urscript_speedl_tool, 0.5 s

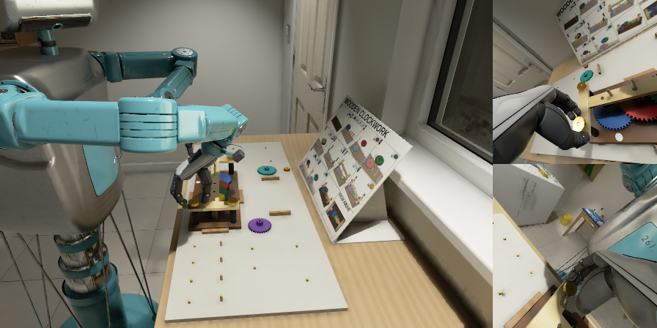R -139 469 722, 0 100 0, -97 0 -24, 33, tips 15 22 124, 24 71 126, 6 71 126. L -155 470 992, 0 100 0, -83 0 -56, 34, tips 16 -23 125, 24 -71 125, 6 -71 125. Base. Camera 564, 0 45 89, 100 1 0

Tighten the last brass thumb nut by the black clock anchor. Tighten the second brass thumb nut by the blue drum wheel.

speedl(in_tool([0.000, -0.001, 0.003, 0.00, 0.00, 0.05]), a=5) # right
rq_move(236) # right
set_thumb([0.000, 0.009, 0.000]) # right
set_index([0.000, -0.005, 0.000]) # right
set_middle([0.000, -0.002, -0.001]) # right
speedl(in_tool([-0.001, 0.001, 0.001, 0.00, 0.00, 0.06]), a=5) # left
rq_move(205) # left
set_thumb([-0.002, 0.000, 0.000]) # left
set_index([0.000, 0.013, 0.000]) # left
set_middle([0.000, 0.013, 0.000]) # left
set_base([0.000, 0.000, 0.000])
